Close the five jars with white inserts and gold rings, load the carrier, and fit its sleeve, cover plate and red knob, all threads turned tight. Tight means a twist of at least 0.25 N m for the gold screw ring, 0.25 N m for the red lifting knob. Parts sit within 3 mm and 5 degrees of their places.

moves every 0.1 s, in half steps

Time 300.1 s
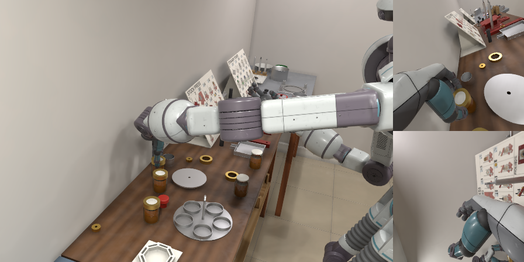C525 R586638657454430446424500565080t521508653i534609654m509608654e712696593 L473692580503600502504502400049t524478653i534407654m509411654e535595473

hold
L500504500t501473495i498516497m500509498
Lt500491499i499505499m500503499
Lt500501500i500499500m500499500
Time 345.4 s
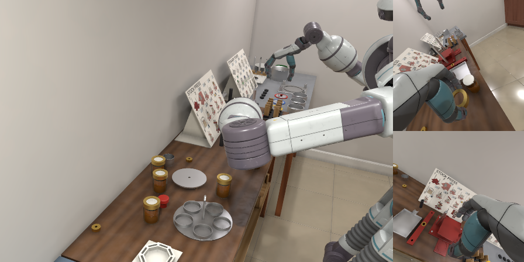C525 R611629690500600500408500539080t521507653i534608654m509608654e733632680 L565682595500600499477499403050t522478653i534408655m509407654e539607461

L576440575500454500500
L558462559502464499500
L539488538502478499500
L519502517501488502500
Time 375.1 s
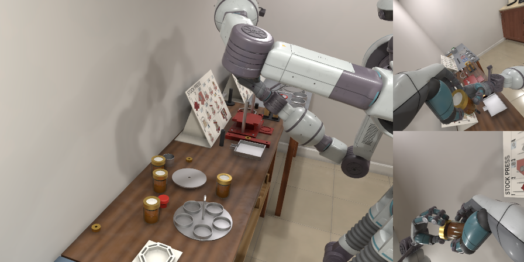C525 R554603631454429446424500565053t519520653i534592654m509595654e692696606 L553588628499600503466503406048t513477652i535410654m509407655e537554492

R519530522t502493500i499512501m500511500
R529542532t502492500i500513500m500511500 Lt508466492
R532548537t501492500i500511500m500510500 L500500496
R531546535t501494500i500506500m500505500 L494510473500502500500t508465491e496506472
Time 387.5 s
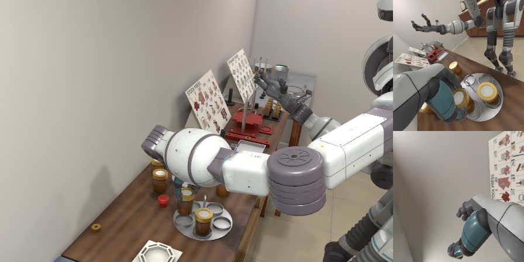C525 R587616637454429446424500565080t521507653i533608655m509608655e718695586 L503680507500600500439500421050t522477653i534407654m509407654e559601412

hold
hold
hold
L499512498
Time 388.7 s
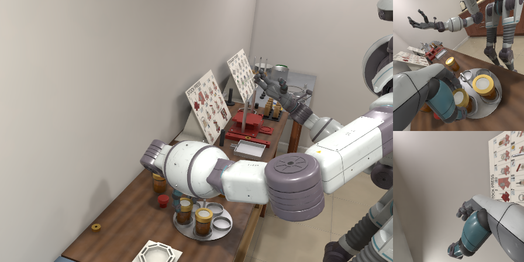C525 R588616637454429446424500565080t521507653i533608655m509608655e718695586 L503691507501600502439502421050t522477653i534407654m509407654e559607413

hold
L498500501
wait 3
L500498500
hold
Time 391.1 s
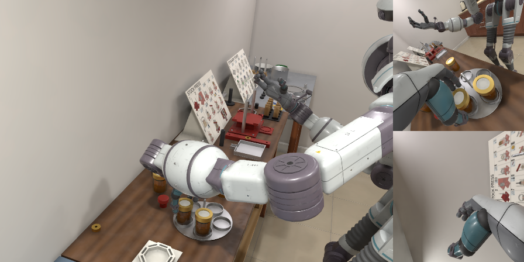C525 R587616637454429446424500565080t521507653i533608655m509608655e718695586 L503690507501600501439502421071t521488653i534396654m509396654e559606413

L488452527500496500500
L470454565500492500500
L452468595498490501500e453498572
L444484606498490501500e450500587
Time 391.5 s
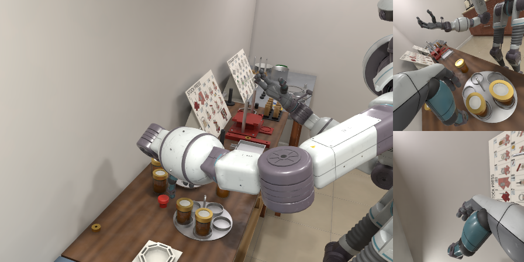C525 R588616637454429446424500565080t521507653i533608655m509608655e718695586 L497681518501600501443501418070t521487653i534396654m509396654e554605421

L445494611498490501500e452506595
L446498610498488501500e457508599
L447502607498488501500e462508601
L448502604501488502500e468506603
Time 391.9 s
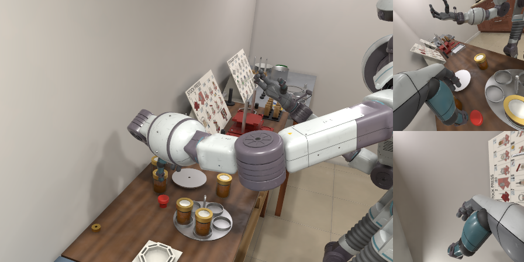C525 R587616637454429446424500565080t521507653i533608655m509608655e718695586 L485680540501600500449500414070t521487653i534396654m509396654e544606442

L460510584501492502500
L474516551499494503500
L486520524
L493514508
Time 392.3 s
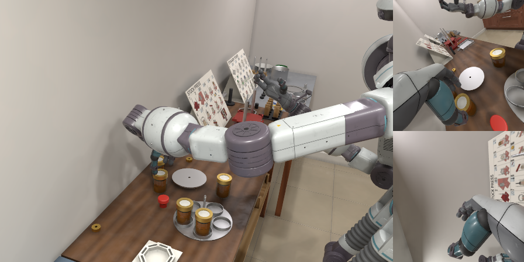C525 R587616637454429446424500565080t521507653i533608655m509608655e718695586 L479683553501600499453500412070t521487653i534396654m509396654e540608456

L498506505
hold
hold
hold
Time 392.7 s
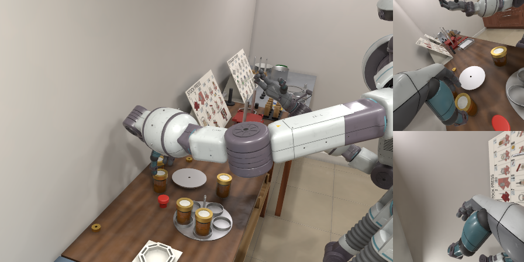C525 R587616637454429446424500565080t521507653i533608655m509608655e718695586 L479684554500600500453500412070t521487653i534396654m509396654e540609457

hold
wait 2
L497516499
L497532499
L498540501
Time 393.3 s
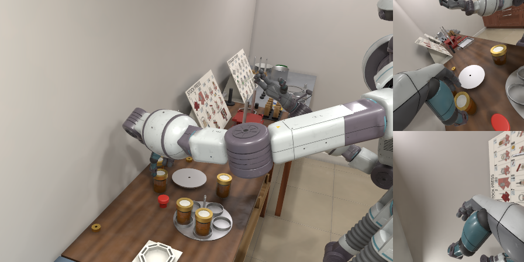C525 R588616637454429446424500565080t521507653i533608655m509608655e718695586 L478687554500600500454500411070t521487653i534396654m509396654e540610457

L498534501
L500518500
L502508499
hold
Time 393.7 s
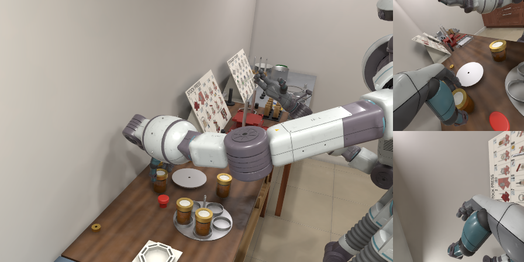C525 R587616637454429446424500565080t521507653i533608655m509608655e718695586 L478692554500600500453500412070t521487653i534396654m509396654e541613458

hold
hold
hold
Lt500496500i499504500m500504500
Lt500492500i499507500m500507500
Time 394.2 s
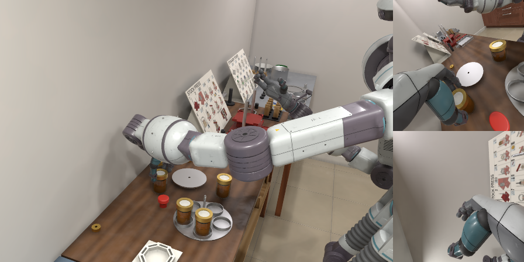C525 R587616637454429446424500565080t521507653i533608655m509608655e718695586 L478692554500600500453500412067t521485653i534398654m509398655e541613458

Lt500489500i500510500m500510500
Lt500489500i500511500m500511500
Lt500490500i500511500m500511500
Lt500498500i499500500m500502499
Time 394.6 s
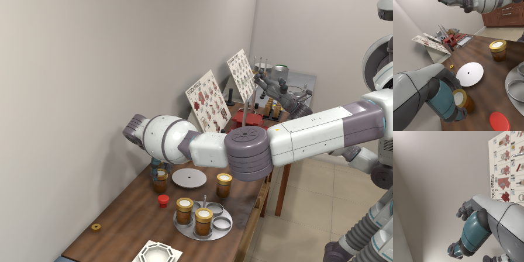C525 R587616637454429446424500565080t521507653i533608655m509608655e718695586 L478692554500600500453500412051t521479654i534408655m509407655e541613458

Lt501487498i499503499m500505498
Lt502477495i499507498m499509496
L500482500t502476495i499510498m499511496
L501452502t502474495i499513498m499515496e494472485
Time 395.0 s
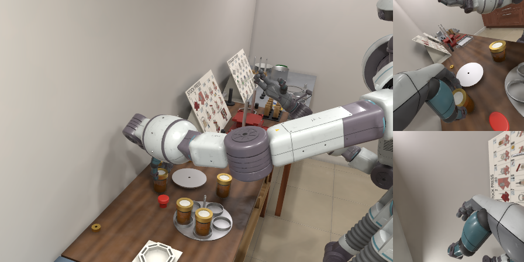C525 R587616637454429446424500565080t521507653i533608655m509608655e718695586 L478690554500600500453500412050t522476653i533407654m508406654e541613458

L517430486501516502500i499514498e494462473
L551434456500548500500e498466464
L580456430500572500500i499513498e505478459
L593478421501584497500e508486461
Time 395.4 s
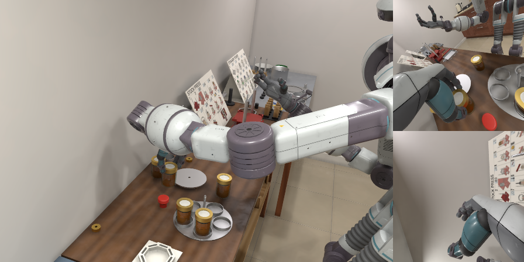C525 R587616637454429446424500565080t521507653i533608655m509608655e718696586 L487679546499600500430499428049t522477653i534408655m508407654e541606451

L594490418499590498500e509488463
L594498418498590497500e507490464
L580506430498576497500e507494471
L556510453498554497500
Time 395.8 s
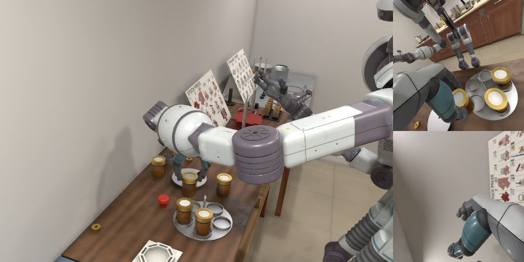C525 R587616637454429446424500565080t521507653i533608655m509608655e718696586 L507678529499600501401499485049t522477653i534408655m508407654e543604442

L533512473496530497500
L517514486496516497500
hold
Lt501474494
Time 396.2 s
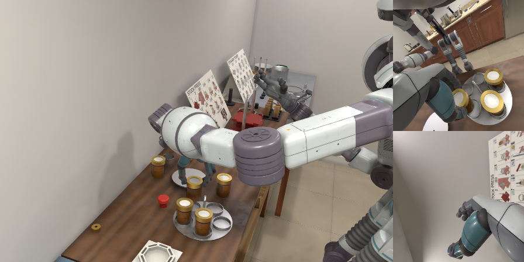C525 R587616637454429446424500565080t521507653i533608655m509608655e718695586 L510680526499600500400499496049t522477653i534408655m508407654e544604441

hold
hold
hold
hold
L500522496497500499500
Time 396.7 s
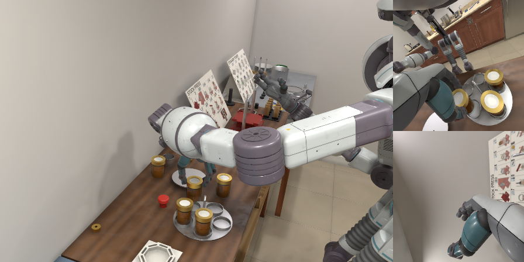C525 R587616637454429446424500565080t521507653i533608655m509608655e718695586 L510681526500600500400500496049t521477653i534408655m508407654e544604441

L499544494496500500500
L500554496496500500500
L497542499
L500524500
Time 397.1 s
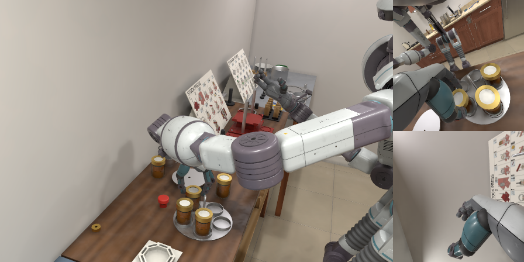C525 R587616637454429446424500565080t521507653i533608655m509608655e718695586 L510690525500600497400500496049t521477653i534408655m508407654e544609443

Le498498501
L500502500
L500502500
L500500500
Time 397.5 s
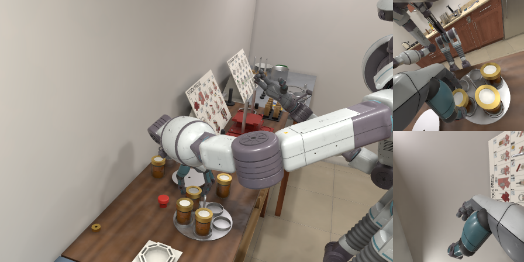C525 R588616637454429446424500565080t521507653i533608655m509608655e718695586 L510691525500600497400500496049t521477653i534408655m508407654e544608443

hold
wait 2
Lt500478495i499510498m501511497
Lt500491498i499504499m500505499
Lt500501500i500499500m499500500
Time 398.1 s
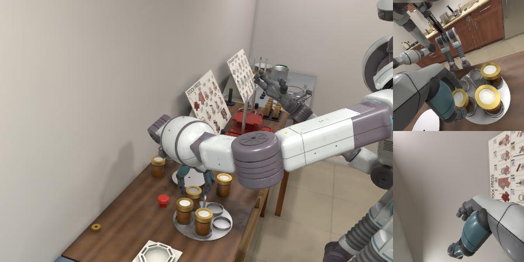C525 R587616637454429446424500565080t521507653i533608655m509608655e718695586 L510691525500600497400500496050t521478653i534408654m509406654e544608443

Lm499499500
Li500499500
Lt501500500i500499500m500499500
Lt500501500i500498500m500498500
Lt500506500i500494500m501494500
Lt500510500i500491500m501491500
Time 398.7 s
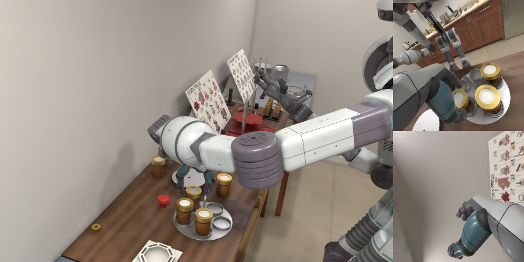C525 R587616637454429446424500565080t521507653i533608655m509608655e718695586 L510691525500600497400500496060t521483653i534403655m508401655e544608443

Lt500507500m501494500
hold
hold
L498498501
L497478506500496500500
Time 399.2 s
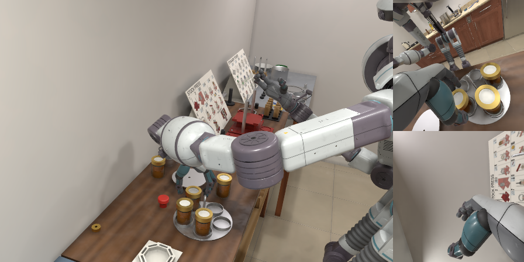C525 R587616637454429446424500565080t521507653i533608655m509608655e718695586 L510690525500600497400500496071t521488653i534397655m509397654e544608443

L490452515500490500500
L469448547501464502500
L445462586501436502500e487494542
L429480610502420499500e484502557
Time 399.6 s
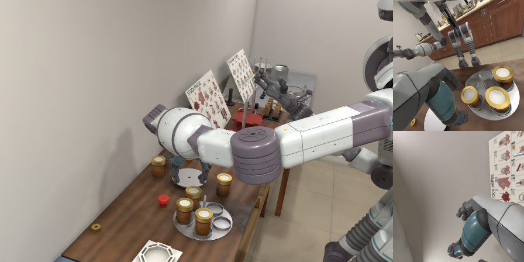C525 R588616637454429446424500565080t521507653i533608655m509608655e718695586 L504682535500600497404499471071t521488653i534397655m509397654e542606447

L422490619503414501500e485506556
L423500618503412501500e490510551
L425500617504412503500e492508548
L424500615503414505500e494504547
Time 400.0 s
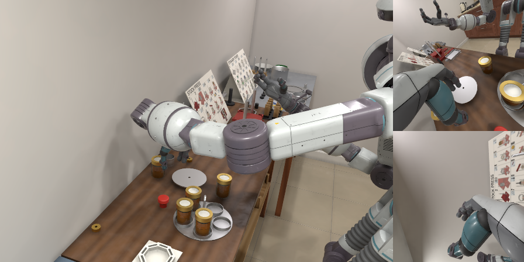C525 R587616637454429446424500565080t521507653i533608655m509608655e718695586 L488680559502600498439500421071t521488653i534397655m509397654e539607460

L428506613503416505500e494502547
L441512592503432505500e495502537
L460518561505454504500e497506524
L480520529502476503500
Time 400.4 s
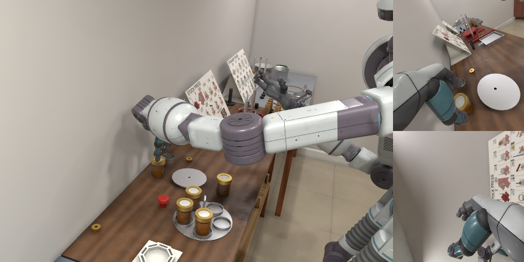C525 R587616637454429446424500565080t521507653i533608655m509608655e718695586 L476682578501600499482499402071t521488653i534397655m509397654e538608469

L491510512502490503500
L497504504502496503500
hold
L500502500
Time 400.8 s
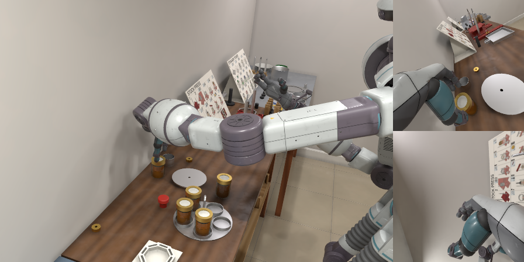C525 R587616637454429446424500565080t521507653i533608655m509608655e718695586 L475684579500600500487500401071t521488653i534397655m509397654e538608470

hold
hold
hold
L498516501
L497532504
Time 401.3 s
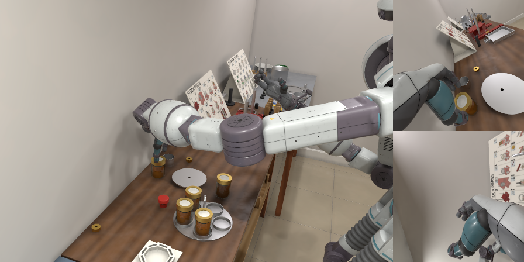C525 R588616637454429446424500565080t521507653i533608655m509608655e718695586 L475686580500600500487500401071t521488653i534397655m509397654e538609470

L497542504
L497534502
L499520498
hold
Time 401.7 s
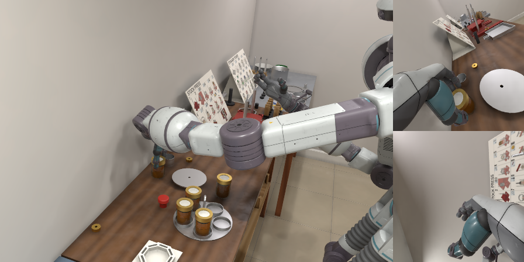C525 R587616637454429446424500565080t521507653i533608655m509608655e718695586 L474692580500600500487500401071t521488653i534397655m509397654e539613472

hold
hold
Lt500496500i500502500m500502500
Lt500492500i500505500m500505500
Lt500489500i500509500m500508500
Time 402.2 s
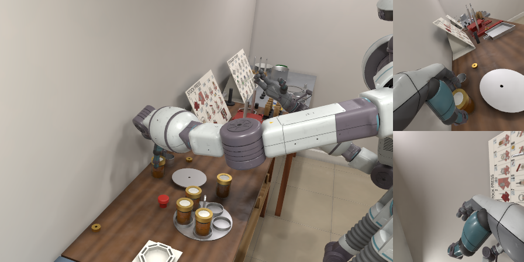C525 R587616637454429446424500565080t521507653i533608655m509608655e718695586 L474692580500600500487500401066t521485653i534399655m509399655e539613472

Lt500489500i500511500m500510500
Lt500490500i500511500m500511500
Lt500498500i500501500m500501500
Lt501488498i499503499m500504498
Lt502477495i499508498m500508497
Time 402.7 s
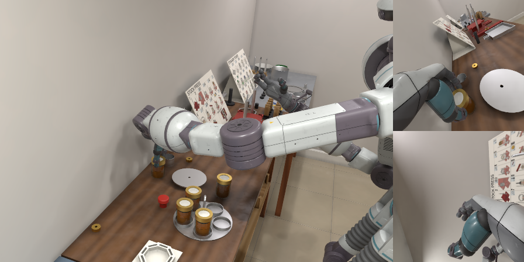C525 R587616637454429446424500565080t521507653i533608655m509608655e718695586 L474692580500600500487500401053t521479654i534406655m509406655e539613472

L500496500t502475495i499510498m500510497
L499468503t502474495i499514498m499514497
L505438497e493464479
L536428471e496456431
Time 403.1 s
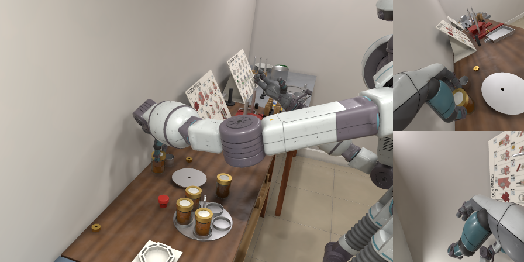C525 R587616637454429446424500565080t521507653i533608655m509608655e718695586 L475684580499600500487500401050t522477653i534407655m508406655e538610470

L574444440t502474494e507464389
L600472420e520480368
L606484414e530484369
L610498414e538486374
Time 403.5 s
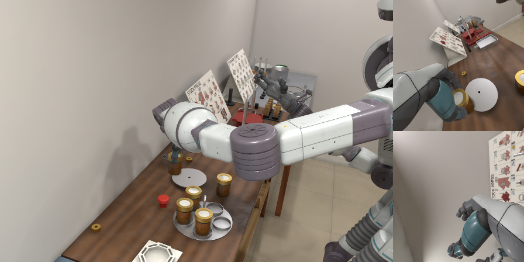C525 R587616637454429446424500565080t521507653i533608655m509608655e718695586 L492678566499600500487500401050t522477653i534407655m508406655e542604445

L611500416e543486383
L610498414e547486387
L608498410e554486390
L603500406e560484394
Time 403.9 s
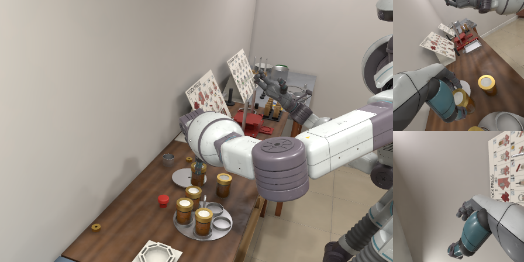C525 R587616637454429446424500565080t521507653i533608655m509608655e718696586 L518678546499600500487500401050t522477653i534407655m508406655e552601421

L599498402e566482397
L590498393e575480397
L578500386e583478397
L549496377e586472404
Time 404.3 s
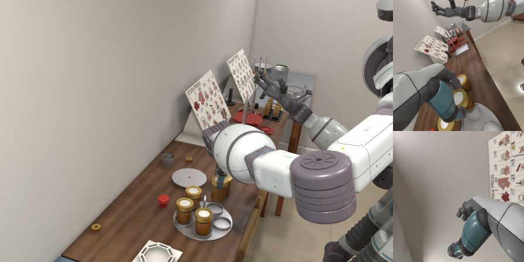C525 R587616637454429446424500565080t521507653i533608655m509608655e718695586 L535678524499600501487500401050t522477653i534407655m508406655e568596399

L523498376e584474417
L504506404e561482446
L498516442e533492473
L496516472
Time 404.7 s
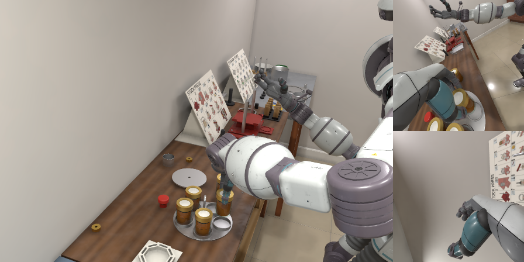C525 R588616637454429446424500565080t521507653i533608655m509608655e718695586 L537679507500600501487501401050t522477653i534407655m508406655e581592387

L496510484t501474494m500514496
hold
L501500497
hold
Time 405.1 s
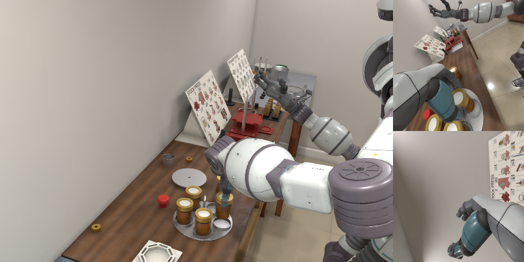C525 R587616637454429446424500565080t521507653i533608655m509608655e718695586 L536680505500600500487500401050t521477653i534407655m509406655e582592386

hold
L498498501
hold
hold
hold
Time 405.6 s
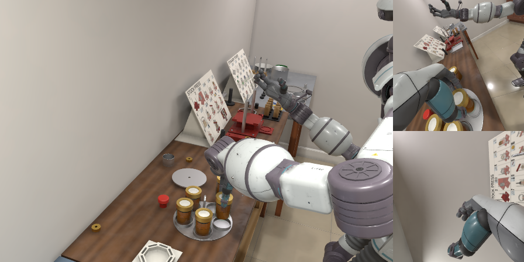C525 R587616637454429446424500565080t521507653i533608655m509608655e718695586 L536681505500600500487500401050t521477653i534407655m509406655e582592386

L502520499
L503540498
L503550498
L499540498
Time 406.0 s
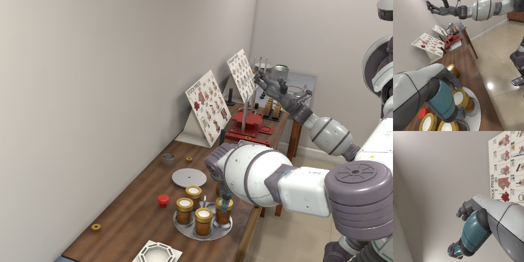C525 R587616637454429446424500565080t521507653i533608655m509608655e718695586 L537687505500600500487500401050t521477653i534407655m509406655e581595387

L499524498
hold
hold
L500500500500500500500
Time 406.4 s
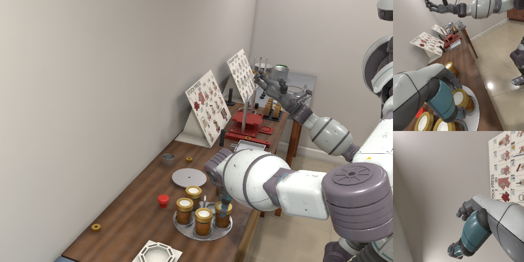C525 R587616637454429446424500565080t521507653i533608655m509608655e718695586 L537690505500600500487500401050t521477653i534407655m509406655e581596388

hold
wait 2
L500502500
L500504500
L500498500
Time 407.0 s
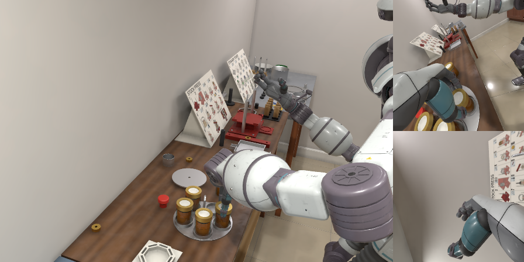C525 R588616637454429446424500565080t521507653i533608655m509608655e718695586 L537690505500600501487501401050t521477653i534407655m509406655e581596388

hold
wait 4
L500500500t501477495i498512498m500512497
Lt500489498i499505499m500506498
L499500498t500501500i501500500m500500501
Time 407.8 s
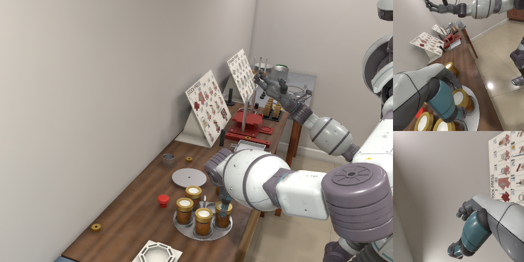C525 R587616637454429446424500565080t521507653i533608655m509608655e718695586 L537690505500600501487501401050t521477653i534407655m509406655e581596388

Li500499500m500499500
hold
Lt500500499i500499500m500499499
Lt500501500i500498500m500498500
Lt500506500i500494500m500495500
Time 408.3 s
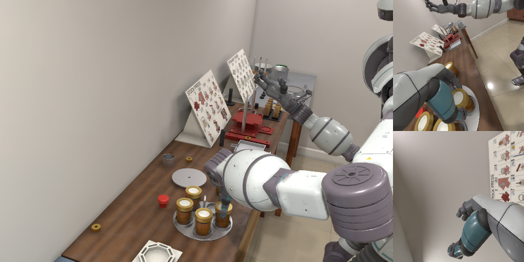C525 R587616637454429446424500565080t521507653i533608655m509608655e718695586 L537690505500600501487501401055t521479653i535404655m509403655e581596388

L500500500t500509501i499491500m500491500
Lt500507500i499493500m500493500
Li499497500m500497500
Lm500501500
hold
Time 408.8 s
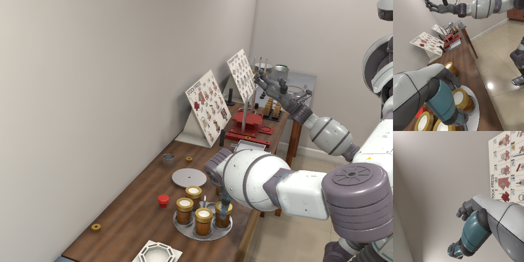C525 R587616637454429446424500565080t521507653i533608655m509608655e718695586 L537690505500600500487500401071t521487653i533396655m509396655e581596388

L501480502
L501450502
L502422524
L504412553
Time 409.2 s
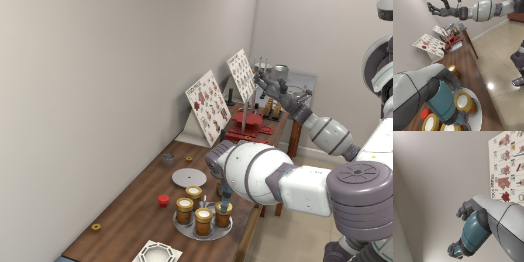C525 R587616637454429446424500565080t521507653i533608655m509608655e718695586 L537684505500600500487500401070t521487653i533396655m509397655e582593387

L508428589
L509454612e433506560
L511482627e420514579
L510498629e419520588
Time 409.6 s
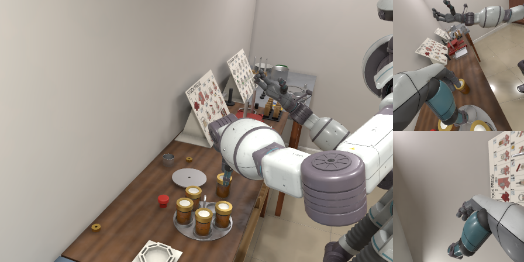C525 R587616637454429446424500565080t521507653i533608655m509608655e718695586 L538671528500600500487500401070t521487653i533397655m509397655e569595398

L511522622500500500500e428532593
L511544611e438538591
L509554578e460534568
L505556538
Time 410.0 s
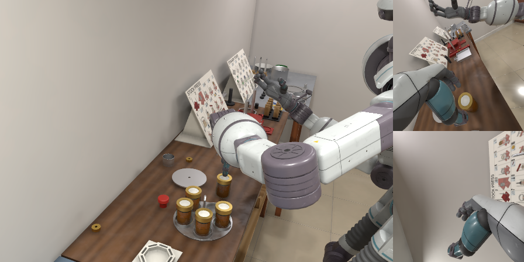C525 R587616637455429446424500565080t521507653i533608655m509608655e718695586 L540676549501600499487499401070t521487653i533397655m509397655e556601416

L500540509
L500526500
L500512500
hold
